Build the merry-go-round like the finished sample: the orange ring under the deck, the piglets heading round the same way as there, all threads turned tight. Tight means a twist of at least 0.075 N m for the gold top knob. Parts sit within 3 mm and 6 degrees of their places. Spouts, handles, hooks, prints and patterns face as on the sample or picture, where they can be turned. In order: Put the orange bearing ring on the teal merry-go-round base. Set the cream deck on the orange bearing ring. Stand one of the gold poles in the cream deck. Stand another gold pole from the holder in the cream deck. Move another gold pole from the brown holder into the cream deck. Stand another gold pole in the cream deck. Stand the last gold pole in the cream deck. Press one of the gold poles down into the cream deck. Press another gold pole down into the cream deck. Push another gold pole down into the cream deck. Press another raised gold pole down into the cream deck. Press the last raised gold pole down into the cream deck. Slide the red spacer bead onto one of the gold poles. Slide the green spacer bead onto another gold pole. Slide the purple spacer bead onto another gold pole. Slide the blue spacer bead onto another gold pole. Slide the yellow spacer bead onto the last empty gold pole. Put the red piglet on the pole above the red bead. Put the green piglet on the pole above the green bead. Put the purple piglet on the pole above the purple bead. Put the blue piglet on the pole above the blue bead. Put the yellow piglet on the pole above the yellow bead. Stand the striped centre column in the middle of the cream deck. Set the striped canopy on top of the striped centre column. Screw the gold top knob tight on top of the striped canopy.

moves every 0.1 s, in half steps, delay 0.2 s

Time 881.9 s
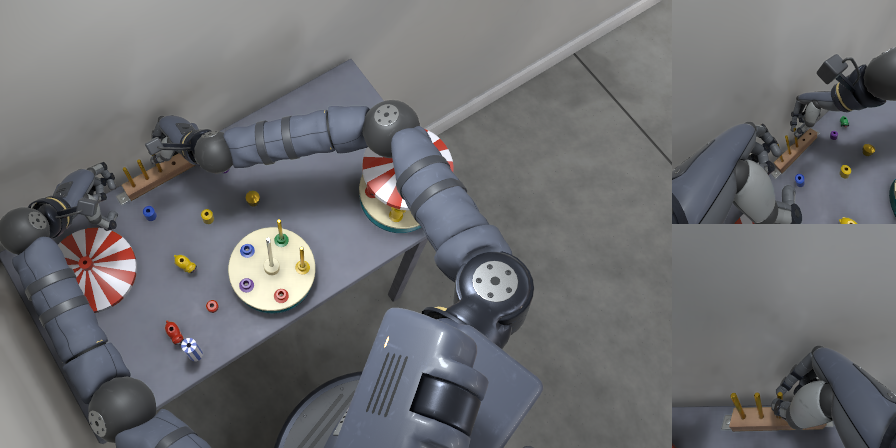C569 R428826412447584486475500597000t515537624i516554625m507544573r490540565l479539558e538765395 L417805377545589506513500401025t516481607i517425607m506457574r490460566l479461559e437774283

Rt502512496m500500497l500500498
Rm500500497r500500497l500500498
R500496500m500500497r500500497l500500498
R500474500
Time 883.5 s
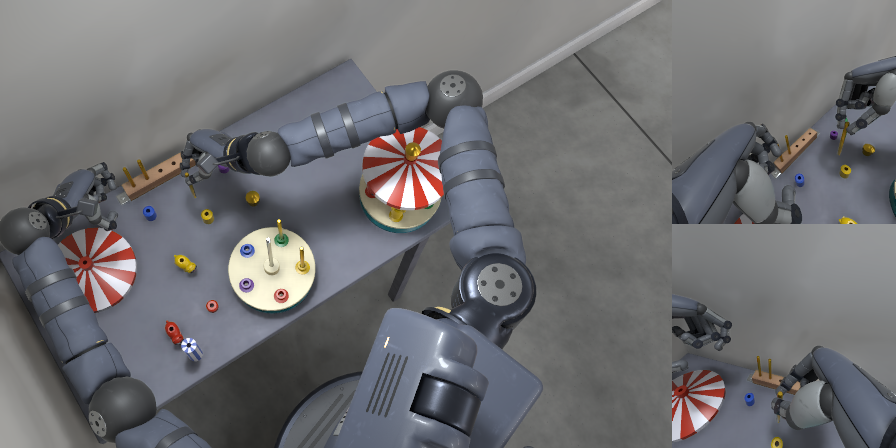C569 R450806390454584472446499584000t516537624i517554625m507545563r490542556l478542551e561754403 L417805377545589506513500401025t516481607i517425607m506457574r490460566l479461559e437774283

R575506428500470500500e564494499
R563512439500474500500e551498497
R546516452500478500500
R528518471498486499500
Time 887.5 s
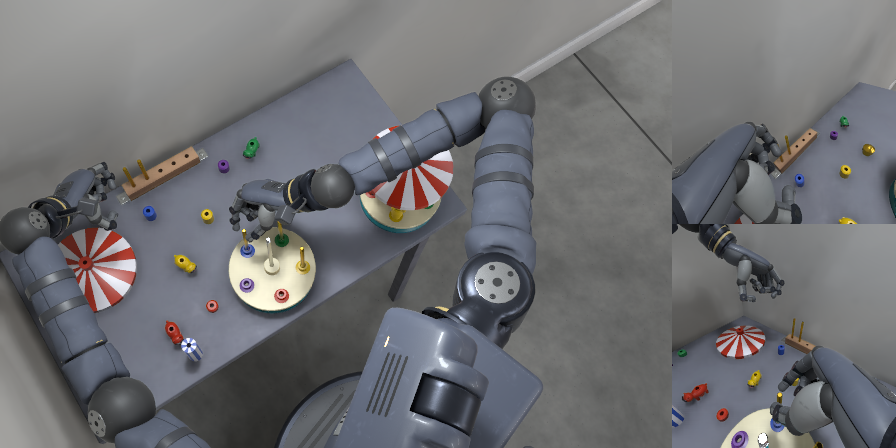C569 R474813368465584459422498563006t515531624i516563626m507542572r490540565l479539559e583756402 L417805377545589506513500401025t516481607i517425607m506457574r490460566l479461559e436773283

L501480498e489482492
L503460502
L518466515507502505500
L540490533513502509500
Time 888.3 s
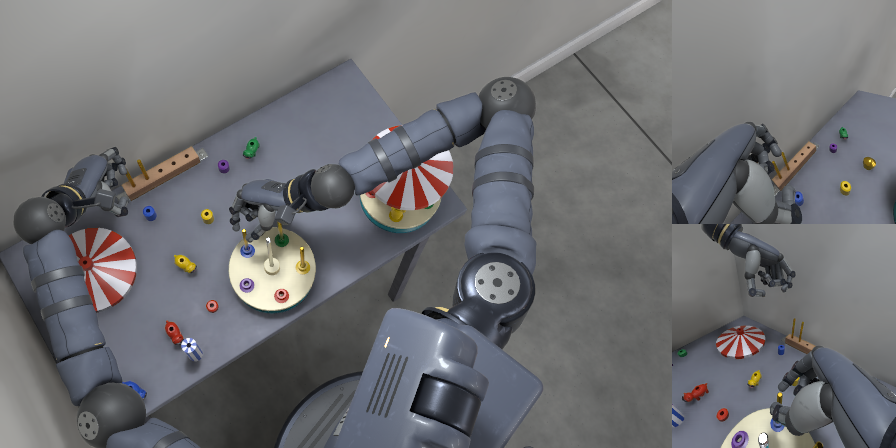C569 R474813368465584459422498563007t515531624i516563626m506543574r490540566l478539559e583756402 L424800384540591513511509401025t516481607i517425607m506457574r490460566l479461559e434772281

L570538525523500519500
L571538506521492519500
L568538477516482519500
L565534453513476516500
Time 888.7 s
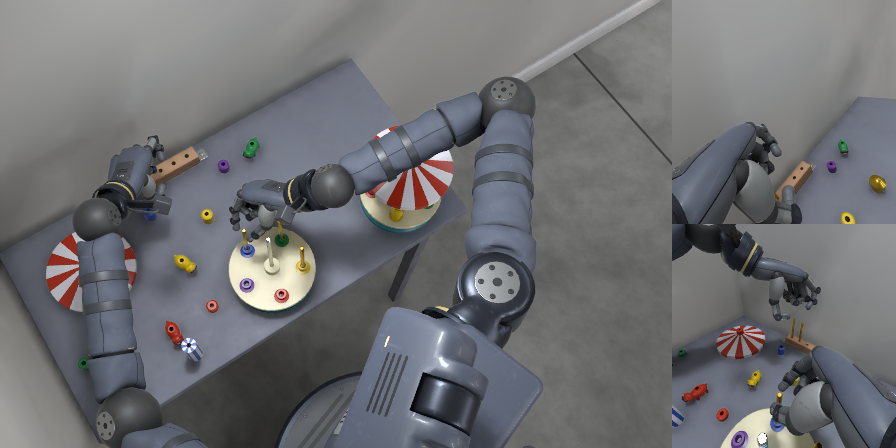C569 R474813368465584459422498563007t515531624i516563626m506543574r490540566l478539559e583756402 L439808393528592528507527404025t516481607i517425607m506457574r490460566l479461559e438783279

L562532433510472517500
L558530421510468517500
L555528414510466517500
L553528410509466519500
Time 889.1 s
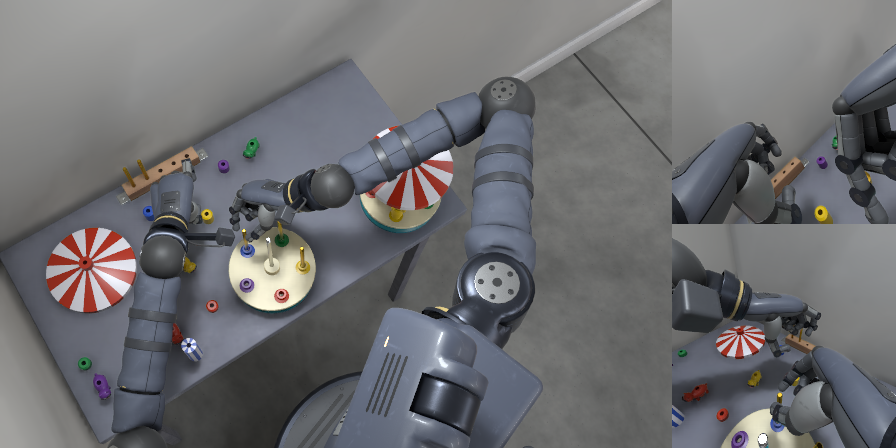C569 R474813368465584459422498563007t515531624i516563626m506543574r490540566l478539559e583756402 L453816385510591540518538409025t516481607i517425607m506457574r490460566l479461559e440798266

L552528409507466517500
L553530408507466517500e576566436
L552532409506464519500e581556437
L553532410506464519500e596554436
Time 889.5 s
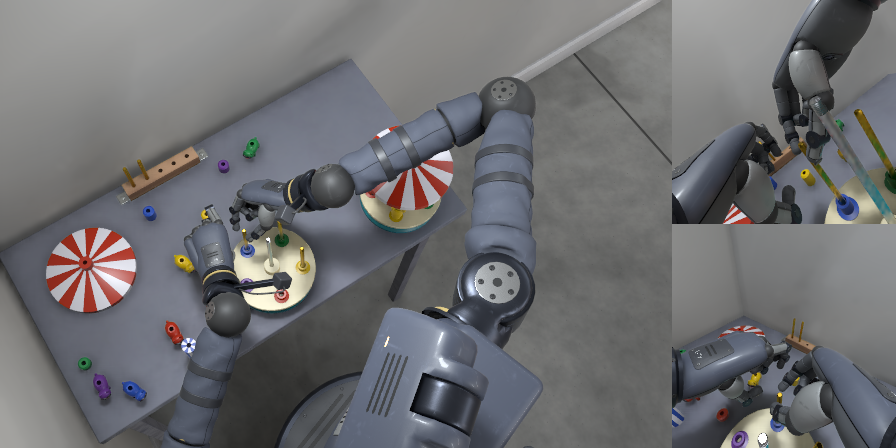C569 R474813368465584459422498563007t515531624i516563626m506543574r490540566l478539559e584756402 L464821366488588547534548419025t516481607i517425607m506457574r490460566l479461559e453817250

L553532410507466517500e603546433
L553532410507466517500e595534435
L553532410506464519500e585520442
L553532410506464519500e577512446
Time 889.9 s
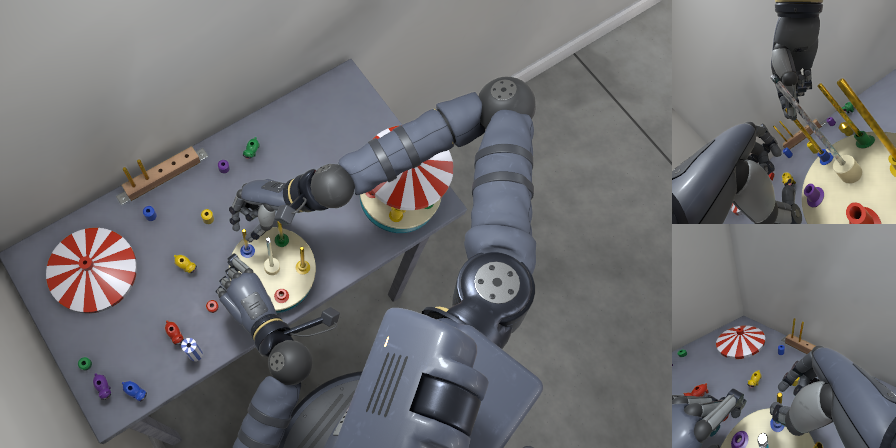C569 R474813368465584459422498563007t515531624i516563626m506543574r490540566l478539559e583756402 L474828346466582546546558433025t516481607i517425607m506457574r490460566l479461559e472828235

L551528414506466519500e571506455
L547520416505466518500e565504463
L541506424501464516500e564502479
L533494433497464515500
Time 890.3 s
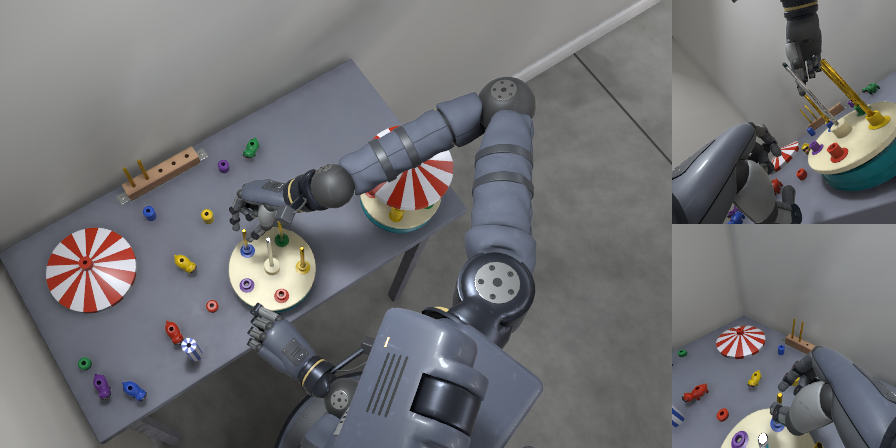C569 R474813368465584459422498563007t515531624i516563626m506543574r490540566l478539559e583756402 L485833326445573540553568450025t516481607i517425607m506457574r490460566l479461559e489831223

L525482444491464513500
L519474452486462510500e575496509
L515466457484462508500e587492508
L513460458486464510500e590486504
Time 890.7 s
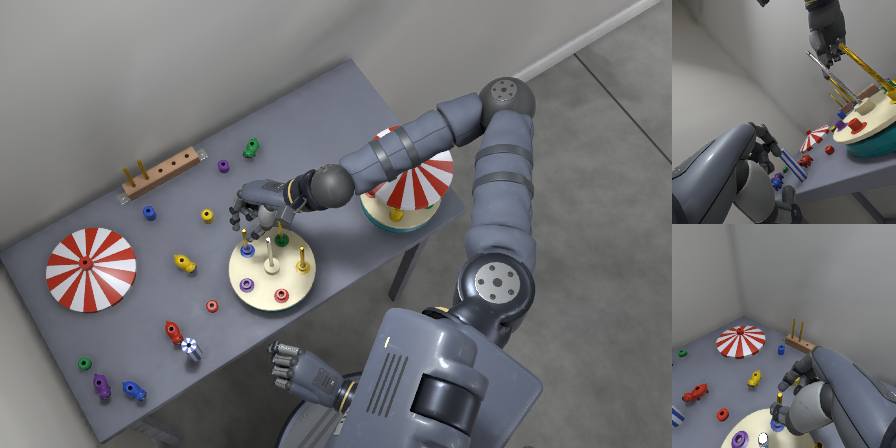C569 R474813368465584459422498563007t515531624i516563626m506543574r490540566l478539559e583756402 L491832312431567527556574463025t516481607i517425607m506457574r490460566l479461559e502831219

L509460460487466508500e585482501
L507466466488470506500e574480503
L504476476491478506500
R498498499 L503486485495486504500e510498510
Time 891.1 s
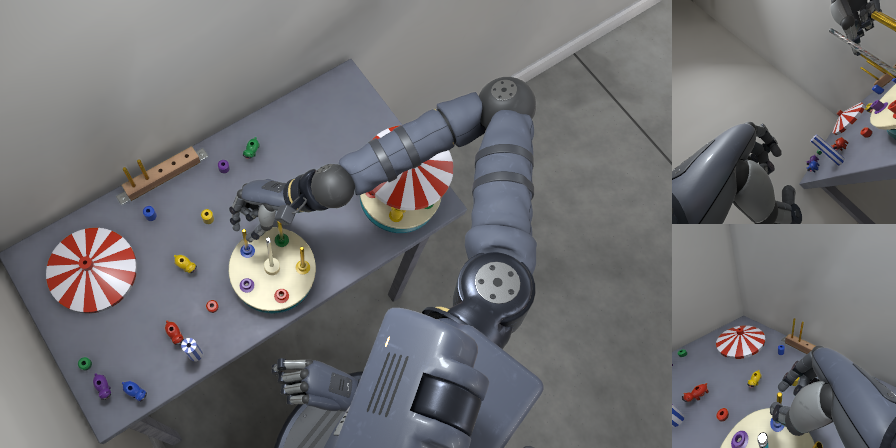C569 R474813368465584459422498563007t515531624i516563626m506543574r490540566l478539559e583756402 L494823300422563497561574472025t516481607i517425607m506457574r490460566l479461559e521828220

R498480499 L500494493498494503500
R498460499
R493450507500510500500e496474502
R482450515500522500500
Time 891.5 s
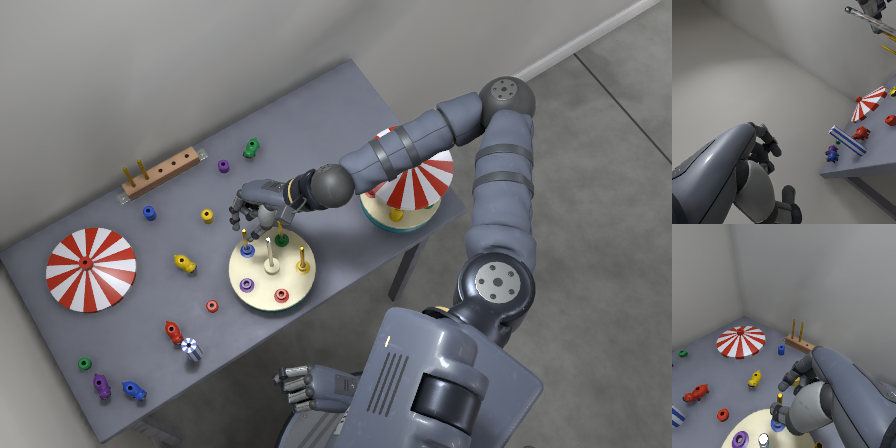C569 R474812368465584459422498563007t515531624i516563626m506543574r490540566l478539559e584755402 L495819296422560485562575476025t516481607i517425607m506457574r490460566l479461559e526827221

R460472528498528499500
R440498541498528499500
R431512549500528500500
R431514549500528500500
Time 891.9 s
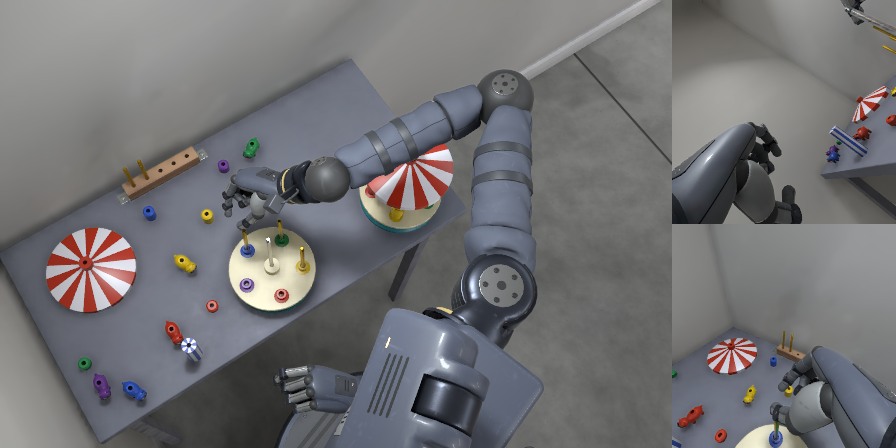C569 R470802371460584464431499573007t515531624i516563626m506543574r490540566l478539559e580752403 L495819296421560485562575476025t516481607i517425607m506457574r490460566l479461559e526827221

R432516548500528500500e431508498
R432518548500530500500e430506495
R429520553500532500500e426514490
R425526555500532500500e423520485
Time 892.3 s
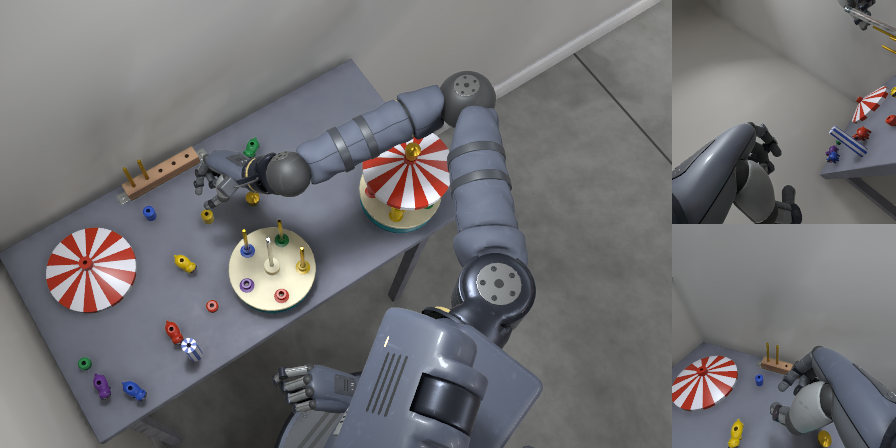C569 R455806382454584472448500585007t515531624i516563626m506543574r490540566l478539559e565754403 L495819296421560485562575476025t516481607i517425607m506457574r490460566l479461559e526827221

R423532554500532500500e417522479
R423534554502534501500e415524472
R427534551502534501500e418522467
R432534548500530500500
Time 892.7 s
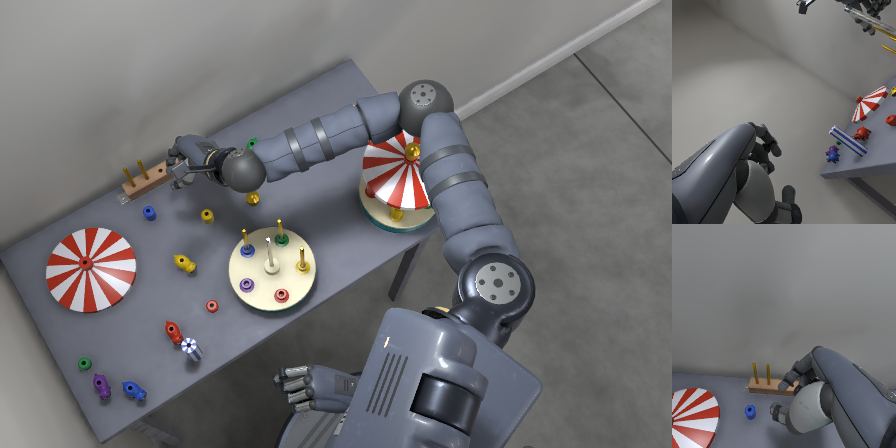C569 R439811395449584483469500595007t515531624i516563626m506543574r490540566l478539559e548758400 L494819296421560485562575476025t516481607i517425607m506457574r490460566l479461559e526827221

R446534538500524500500
R462536527500518500500
R479532517502510501500
R493522507502504501500
